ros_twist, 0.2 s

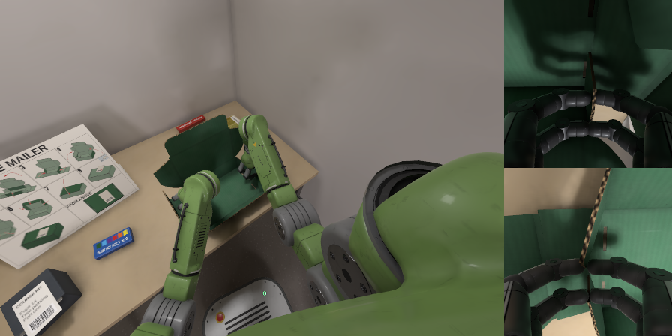R 519 -228 40, 0 0 -100, -23 97 0, 1, tips 18 -10 128, 18 7 126, -18 9 127, -18 -8 126. L 515 42 57, 49 25 -84, -31 95 10, 0, tips 19 10 130, 18 -5 128, -18 -5 126, -18 7 125. Base. Camera 94 -31 719, 54 -24 -81, -41 -91 0

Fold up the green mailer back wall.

right_twist: {linear: {x: 0.007, y: 0.030, z: -0.039}, angular: {x: -0.17, y: -0.09, z: 0.00}}
right_gripper: {position: 0.000}
right_thumb: {thumb_x: 0.000, thumb_y: 0.000, thumb_z: 0.000}
right_index: {index_x: 0.000, index_y: 0.000, index_z: 0.000}
right_middle: {middle_x: 0.000, middle_y: 0.000, middle_z: 0.000}
right_ring: {ring_x: 0.000, ring_y: 0.000, ring_z: 0.000}
left_twist: {linear: {x: 0.000, y: 0.000, z: 0.000}, angular: {x: 0.00, y: 0.00, z: 0.00}}
left_gripper: {position: 0.000}
left_thumb: {thumb_x: 0.000, thumb_y: 0.000, thumb_z: 0.000}
left_index: {index_x: 0.000, index_y: 0.000, index_z: 0.000}
left_middle: {middle_x: 0.000, middle_y: 0.000, middle_z: 0.000}
left_ring: {ring_x: 0.000, ring_y: 0.000, ring_z: 0.000}
cmd_vel: {linear: {x: 0.000, y: 0.000}, angular: {z: 0.00}}
